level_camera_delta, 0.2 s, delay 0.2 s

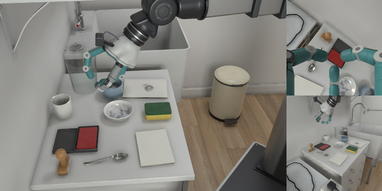R -126 414 607, -65 74 -17, -22 4 97, 25, tips 0 -20 132, 18 10 133, -18 10 133. Camera 699, -1 60 80, 100 1 0

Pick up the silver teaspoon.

R500536500500500500500t500500500i500500500m500500500
